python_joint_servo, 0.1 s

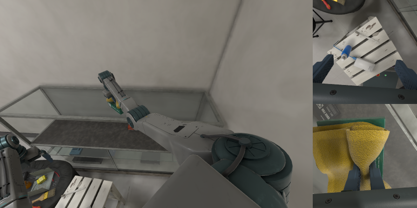R joints 65 1 41 -9 -99 168, 829 -287 1109, 11 -16 -98, -16 97 -17, 14. L joints 44 0 63 0 -107 0, 724 240 990, 0 0 -100, 0 -100 0, 110. Torso joints 894. Camera 121 -58 1617, 58 -52 -62, -67 -75 0
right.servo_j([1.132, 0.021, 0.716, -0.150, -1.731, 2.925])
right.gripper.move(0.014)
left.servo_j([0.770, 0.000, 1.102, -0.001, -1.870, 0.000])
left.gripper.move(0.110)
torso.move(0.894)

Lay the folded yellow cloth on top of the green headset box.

right.servo_j([1.134, 0.020, 0.714, -0.151, -1.732, 2.925])
right.gripper.move(0.046)
